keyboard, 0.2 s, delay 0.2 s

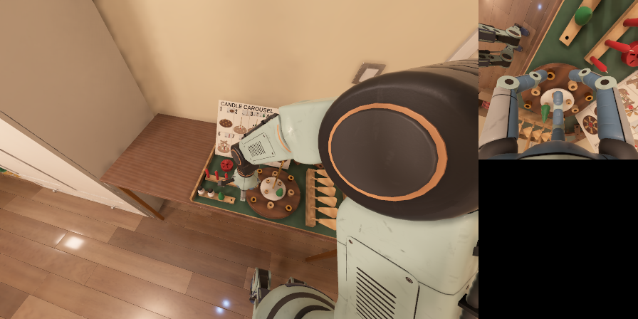R 23 605 292, 0 100 2, 16 -2 99, 40, tips 0 -28 146, 24 14 146, -24 14 146. Base. Camera 743, 0 81 59, 100 0 0

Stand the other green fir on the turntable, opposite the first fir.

> a39 f10 w7 e8 x1
